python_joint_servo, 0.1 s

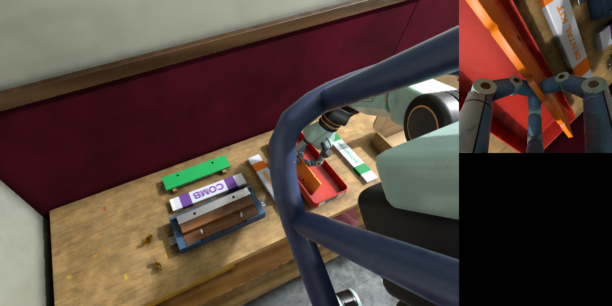R joints 12 22 96 32 63 -67, 472 10 49, -3 45 -89, 81 53 25, 4, tips 0 -8 132, 14 8 133, -6 2 133. Torso joints 164. Base. Camera 2 374 783, 61 -18 -77, -31 -95 -3
arm.servo_j([0.211, 0.386, 1.682, 0.564, 1.093, -1.162])
arm.gripper.move(0.004)
arm.move_thumb(0.000, -0.008, 0.132)
arm.move_index(0.014, 0.008, 0.133)
arm.move_middle(-0.006, 0.002, 0.133)
torso.move(0.164)
base.move(0.000, 0.000, 0.000)

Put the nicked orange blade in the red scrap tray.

arm.servo_j([0.210, 0.408, 1.695, 0.576, 1.062, -1.183])
arm.gripper.move(0.000)
arm.move_thumb(0.000, 0.000, 0.127)
arm.move_index(0.002, 0.001, 0.125)
arm.move_middle(0.005, -0.003, 0.124)
